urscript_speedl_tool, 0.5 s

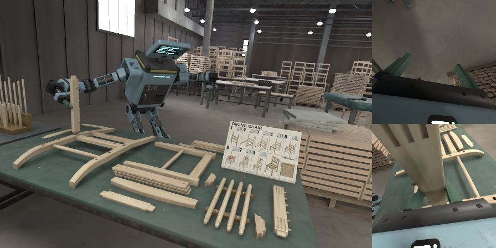R -701 329 1451, 82 49 -30, -34 0 -94, 50. L 267 305 2177, 0 100 0, 77 0 64, 110. Base. Camera 1182, 2 26 97, 100 -8 0

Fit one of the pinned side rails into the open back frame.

speedl(in_tool([-0.019, -0.001, 0.009, 0.00, 0.00, 0.00]), a=5) # right
rq_move(163) # right
speedl(in_tool([0.000, 0.000, 0.000, 0.00, 0.00, 0.00]), a=5) # left
rq_move(0) # left
set_base([0.000, 0.000, 0.000])
